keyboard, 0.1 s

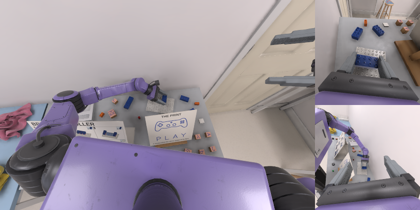R 297 199 222, -86 39 33, 16 -41 90, 94. L 47 663 369, 78 61 -13, -16 0 -99, 62. Base. Head 8 64. Camera 728, 0 90 44, 100 0 0

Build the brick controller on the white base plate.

L> d1 f5 x10
